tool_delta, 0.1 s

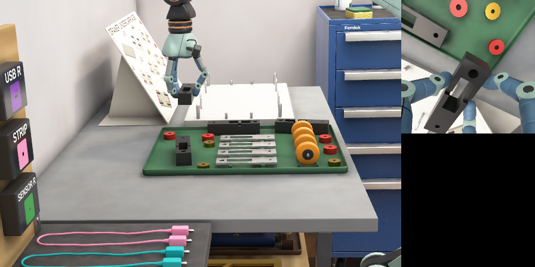R -61 368 1648, -1 100 0, -100 -1 7, 40, tips 0 -31 146, 22 15 145, -21 15 145. Base. Camera 1238, -1 28 96, 100 4 0

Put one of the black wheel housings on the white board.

R440488500500499500485t500507498i498496499m504496498 B500500500
